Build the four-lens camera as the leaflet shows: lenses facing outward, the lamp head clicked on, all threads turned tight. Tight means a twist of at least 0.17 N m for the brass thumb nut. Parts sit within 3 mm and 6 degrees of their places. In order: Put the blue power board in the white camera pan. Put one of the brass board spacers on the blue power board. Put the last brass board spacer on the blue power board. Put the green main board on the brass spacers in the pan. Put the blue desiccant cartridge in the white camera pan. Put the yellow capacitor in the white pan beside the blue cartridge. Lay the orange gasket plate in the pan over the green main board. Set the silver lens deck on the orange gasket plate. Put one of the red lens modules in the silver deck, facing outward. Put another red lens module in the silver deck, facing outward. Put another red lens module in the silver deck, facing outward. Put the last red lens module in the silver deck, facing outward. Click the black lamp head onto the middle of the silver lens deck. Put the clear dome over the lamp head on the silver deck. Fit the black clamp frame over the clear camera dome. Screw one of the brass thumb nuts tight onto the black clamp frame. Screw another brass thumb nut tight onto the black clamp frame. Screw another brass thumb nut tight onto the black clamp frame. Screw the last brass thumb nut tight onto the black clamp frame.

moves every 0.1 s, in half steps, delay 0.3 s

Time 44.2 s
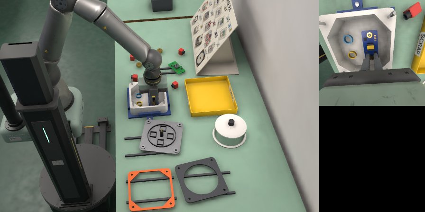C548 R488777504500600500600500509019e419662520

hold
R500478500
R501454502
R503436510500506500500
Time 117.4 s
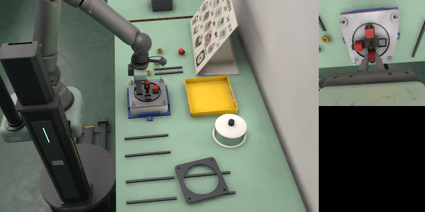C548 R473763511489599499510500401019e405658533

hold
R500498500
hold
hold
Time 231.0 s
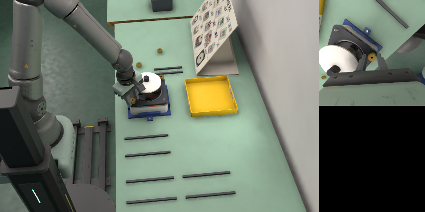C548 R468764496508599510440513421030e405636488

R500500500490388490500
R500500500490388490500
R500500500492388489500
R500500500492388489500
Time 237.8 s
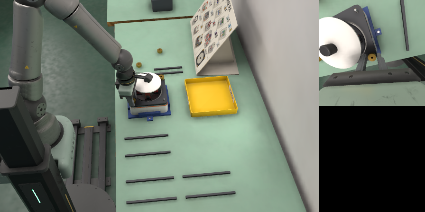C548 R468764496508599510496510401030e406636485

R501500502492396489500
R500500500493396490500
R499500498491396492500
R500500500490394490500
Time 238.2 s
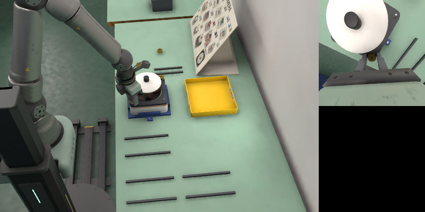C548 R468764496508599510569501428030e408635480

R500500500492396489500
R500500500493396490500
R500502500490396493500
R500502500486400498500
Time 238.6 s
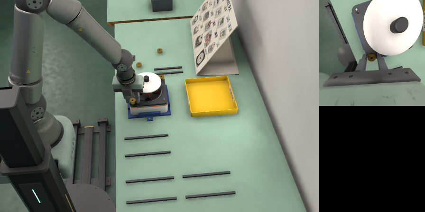C548 R468764496508599510600492500030e410634476

R500504503484426505500
R500504503483456510470
R498502501489480508500
hold
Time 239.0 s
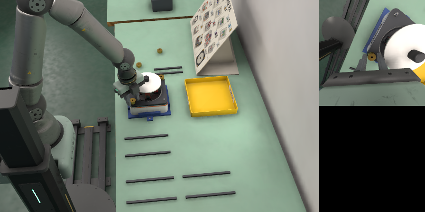C548 R468764495505600506572492569030e412634473

hold
R500502503500508500500
R500502503500548500500
R500502503500590500500
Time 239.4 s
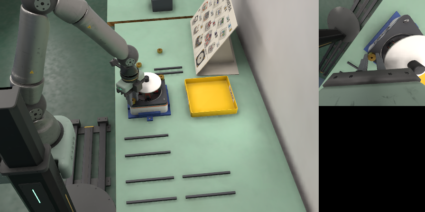C548 R468764495500600500562500578022e414635476

R500502503500610500500e491504527
R501502502500614500500
R501502502500614500500
R502502503500614500500
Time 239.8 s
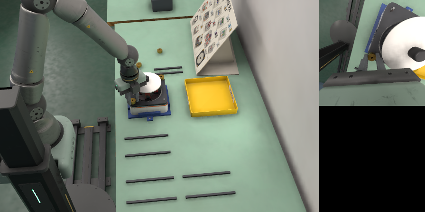C548 R468764495500600500590500544022e414635477

R502502503500614500500
R502502503500614500500
R502502503500616500500
R502502503500616500500
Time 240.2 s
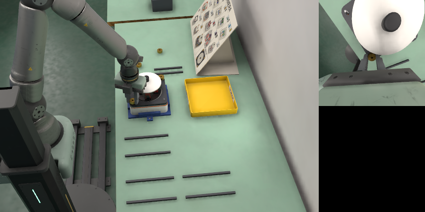C548 R468764495500600500592500461022e411636483

R502502503500614500500e486512541
R504502502500614500500
R503502500500614500500
R503502500500614500500
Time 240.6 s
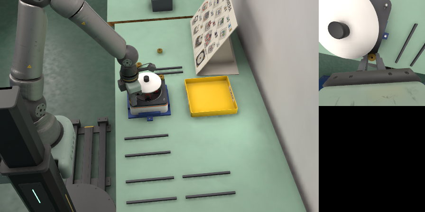C548 R468764495500600500531500405022e409637488

R501502502499614498500
R503502500497616500500
R503502500498614501500
R503502500500612500500
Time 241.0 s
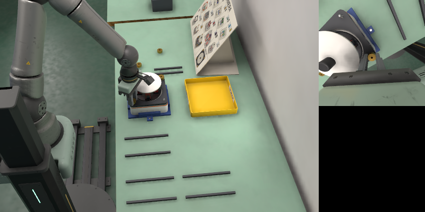C548 R468764495500600501450500414022e406640497

R502500499500600500500e482532556
R500500500499588498500
R500500500497578500500
R502500499500566500500
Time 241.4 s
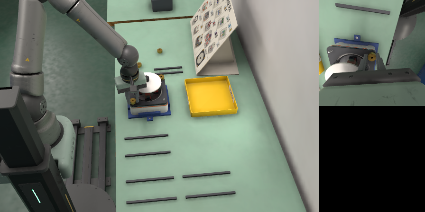C548 R468764495500600501402500479022e402645507

R502500499500540500500
R502500499500516500500
hold
hold
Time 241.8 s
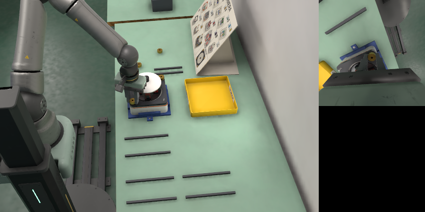C548 R468764495500600500405500530022e399651516

R502500499500504500510
R502500499500504500508
hold
hold
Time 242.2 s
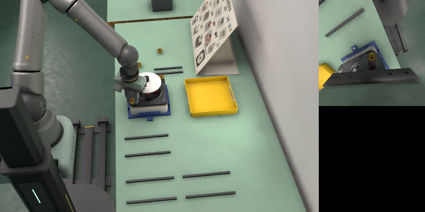C548 R468764495500600500405500532025e399652516

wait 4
R498502501
hold
R500502500
hold
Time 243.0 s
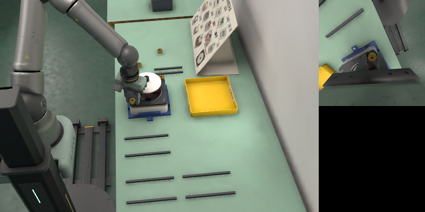C548 R468764495500600500406500534030e399652517

hold
R500478500500496500500
R501454502500492500500
R500436503500482500500
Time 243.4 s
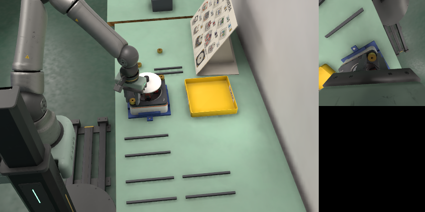C548 R468765495500600500406500534030e399652517

R500424507500466500512
R502414519500452500500
R501412534500440500500
R502424556500432500500
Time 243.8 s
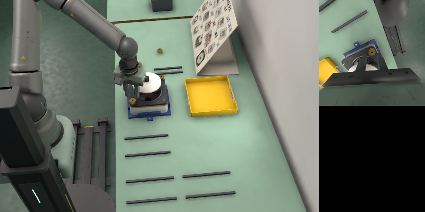C548 R468754496500600500403500523030e394648513

R504444575500426500500
R502474589498422501500
R503500593500420500500
R503520590500422500500
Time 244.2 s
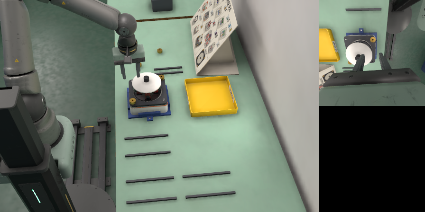C548 R468736505500600501403500476042e387640501

R504530588500422500500e521518532
R502536586502422499500e524522535
R503540583503420500500e525524534
R503542583503420500500
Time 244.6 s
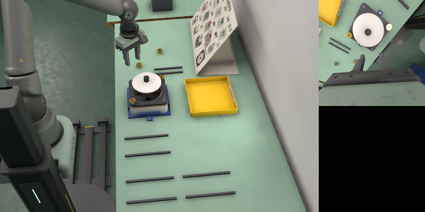C548 R469738528500600499440499420042e390641503

R502544586500422500500
R504548588500424500500
R502554586502428499500
R503558578502436499500
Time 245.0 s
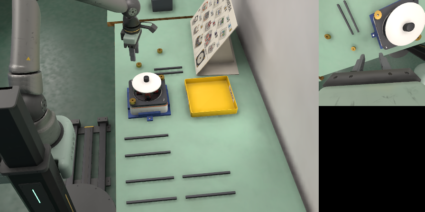C548 R469746544500600500489500401042e395646509

R502560569502444499500
R503560550503458500500
R500556530501470502500
R501544514500484500500
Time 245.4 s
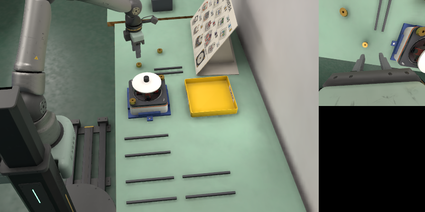C548 R469760564500600500545500411042e403657521

R499532506502494499500
R500518500502498499500
hold
hold
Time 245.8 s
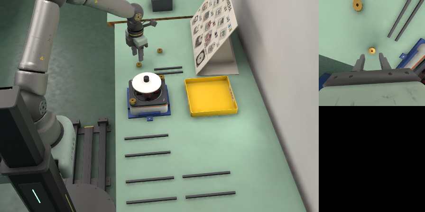C548 R469769568500600500558500418042e406662525

hold
hold
R500516500
R502532499
R503538500
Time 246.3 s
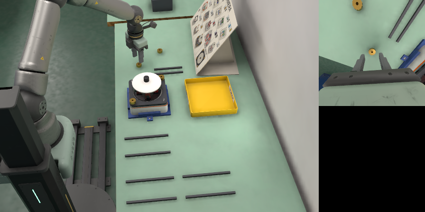C548 R469771568500600501558500419042e407663525

R500536500
R498530501
R500522500
hold
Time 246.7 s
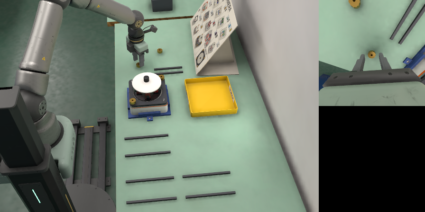C548 R470777568500600500558500419042e408665527

R500502500
R500500500500500500460
R500500500500500500460
R500500500500500500462
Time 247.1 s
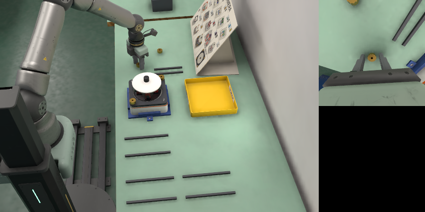C548 R470781568500600501558500418042e409667529

R500500500
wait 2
R502478499500492500500e490492497
R501454494500480500500e489476486
R496440481500456500500
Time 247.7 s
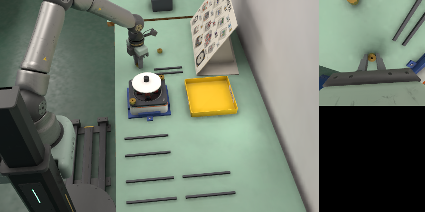C548 R469781568500600500558500418023e409667529

R495440466500432500500
R494446459498420501500
R495454456497418500500
R496462455500418500500
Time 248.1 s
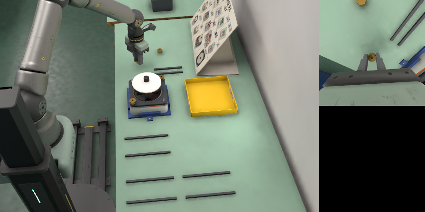C548 R469773566500600501572500430023e408662525

R495466456500416500500
R496470455500416500500
R495472456500416500500
R495474456500418500500
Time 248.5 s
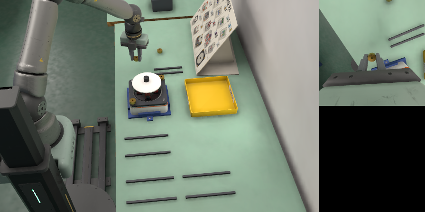C548 R468762557500600500599500485023e410651512

R493474455500416500500
R494472452498416501500
R495472451498416501500
R493472448500418500500
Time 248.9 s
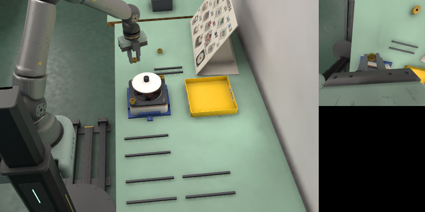C548 R467756547500600501588500547023e411644500

R492476443500420500500
R492492443500426500500
R495510451500440500500
R497518470500466500500
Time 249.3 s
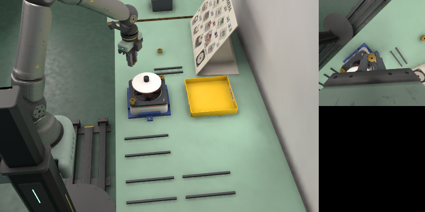C548 R466750536500600500542500591023e411638488

R498520491500488500500
R500518500
R500514500
hold
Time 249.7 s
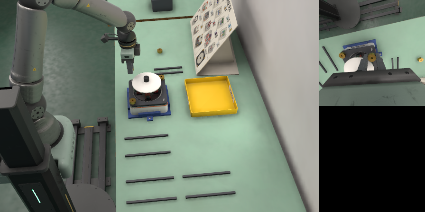C548 R465751526500600500500500600023e410635481

R500502500
hold
R500502500
hold
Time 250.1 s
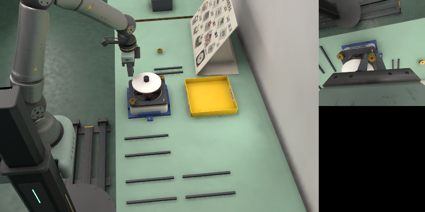C548 R465754526500600500499500600023e411636483

hold
hold
R501514502
R501530502e508510521
R501534502
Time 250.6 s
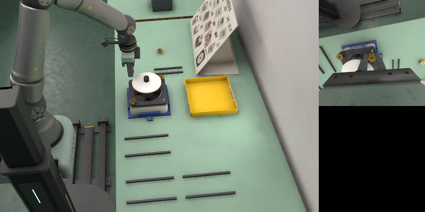C548 R465754526500600500499500600023e411636483

R498530501
R500520500
R500514500
R500510500
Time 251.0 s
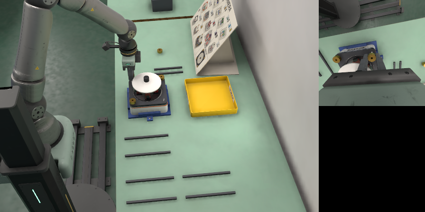C548 R465760526500600500499500600023e413638486

R500510500
R500510500
R500508500
R500504500
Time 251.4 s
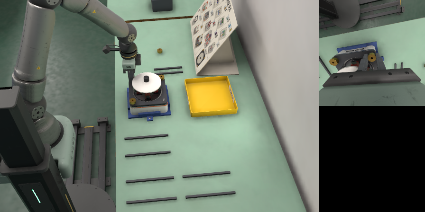C548 R465763526500600500499500600023e415639488

hold
hold
R500502500500546500500
R500502500500594500500
R500502500500610500500
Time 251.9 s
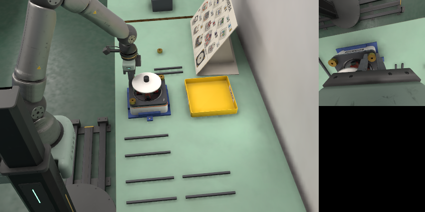C548 R465764526500600500499500600023e416640489

R500502500500612500500
R500502500500612500500
R500502500500612500500
R500502500500612500500
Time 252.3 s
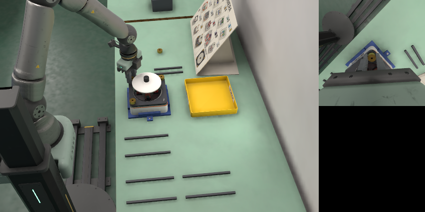C548 R465764526500600500561500579023e413640491

R500502500500612500500e477510532
R500502500500610500500
R500502500500610500500
R500502500500612500500
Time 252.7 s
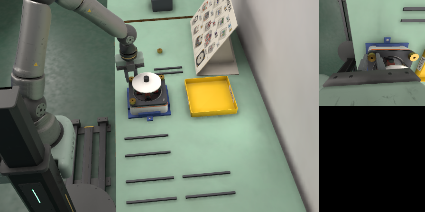C548 R465764526500600500600500507023e409641496

R500502500500612500500
R500502500500612500500
R500502500500612500500
R500502500500610500500e473522541
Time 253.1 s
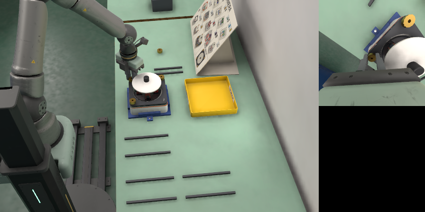C548 R465764526500600500571500430022e404643502

R500502500500612500500
R500502500500612500500
R500502500500610500500
R500502500500610500500
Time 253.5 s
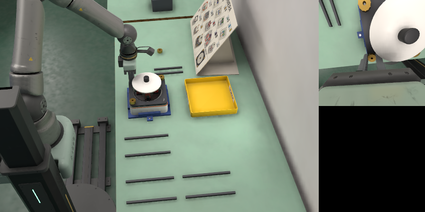C548 R465764526500600500495500400022e399646510

R500502500500610500500e470534543
R501502502499610498500
R501502502499610498500
R501500502500612500500
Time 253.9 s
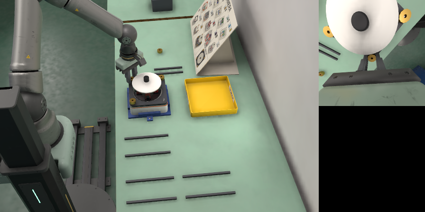C548 R465764526500600500422500438022e393652518

R501500502500604500500
R501500502499564498500
hold
R501500502502504499500
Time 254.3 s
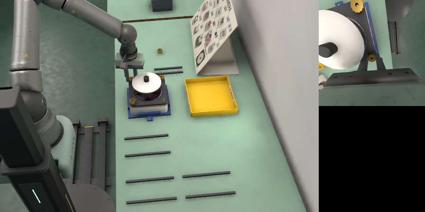C548 R465764526500600500401500516022e387660526

hold
R501500502502498499510
R501500502502498499508
R506500498500496497500
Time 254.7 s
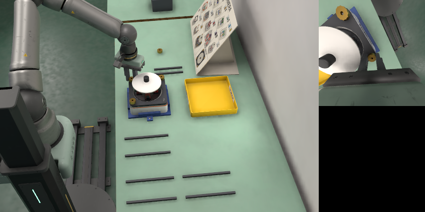C548 R465764526500600499406500535022e385663529

R505498496491482492500e480508507
R503494498484462485500
R503494498484430489500
R500498497486400501500
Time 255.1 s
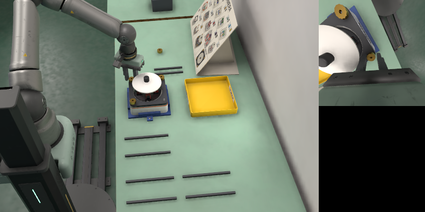C548 R465764526501600499405502532030e385663529

R502500499488388507500
R500500500489388508500e527460462
R500500500490388510500
R500500500488388511500
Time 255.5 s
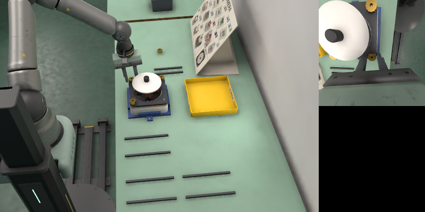C548 R465764526510599491404507473030e381660527

R500500500487388510500
R498500501489386508500
R500500500490386510500
R500500500488388511500
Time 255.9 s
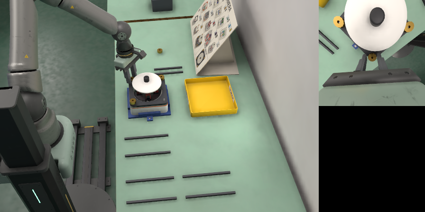C548 R465764526510599491458496409030e388651518

R500500500488388511500e527484469
R500500500488388511500
R500500500489388508500
R500498500489388508500
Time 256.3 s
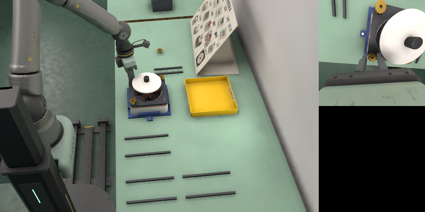C548 R465764526510599491542488410030e396645509

R499500498488388511500
R500500500488388511500
R500500500490388510500
R500500500490388510500
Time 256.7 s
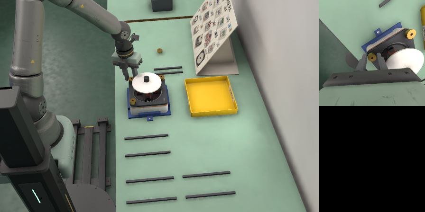C548 R465763526510599491596488475030e401642502

R500500500489388508500
R501500502489388508500
R500500500488388511500e516498485
R500500500488388511500
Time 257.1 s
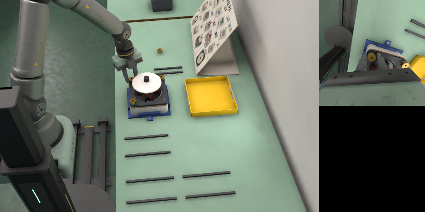C548 R465764526510599492582497558030e407640496

R498502501494386512500
R500502500498392514500
R500502500505422516500
R498502501510456517470
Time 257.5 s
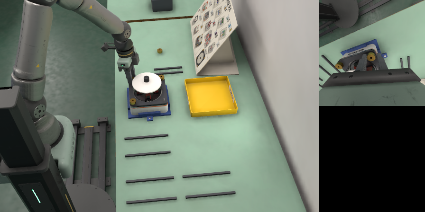C548 R465763526510599492509507599030e411640492

R500502500508480511500
hold
hold
R501502502502508499500
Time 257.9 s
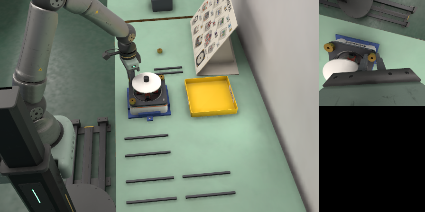C548 R465764526501600499459501591023e418639486

R501504502502548499500
R501504502502590499500
R501504502500608500500
R501502502502612499500
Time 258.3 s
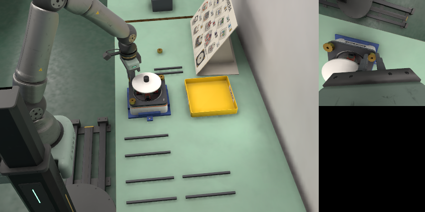C548 R465764526500600499464501593022e418639485

R501502502502614499500
R500502500500614500500
R502502499500612500500e479504528
R502502499499612498500
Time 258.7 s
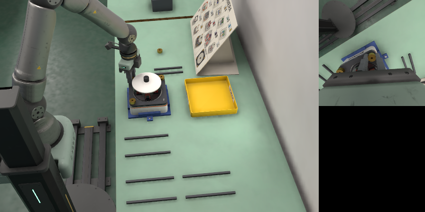C548 R465764526500600500542500591022e415640489

R500502500499612498500
R500502500499612498500
R500502500499612498500
R500502500499610498500
